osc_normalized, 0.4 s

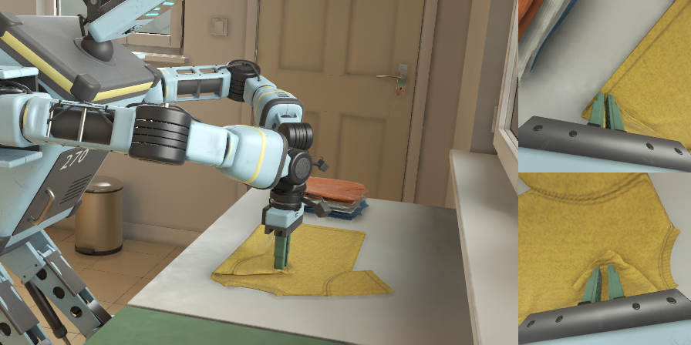R 583 -36 20, -1 0 -100, -9 -100 1, 13. L 529 266 22, -1 -1 -100, 42 -91 0, 6. Base. Camera 854 -1297 524, -25 94 -24, 96 27 6

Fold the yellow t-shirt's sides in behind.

[0.206, -0.032, -0.001, 0.000, 0.000, 0.000, 0.77, 0.159, 0.060, 0.006, 0.011, 0.002, -0.013, 0.84, 0.000, 0.000, 0.000]
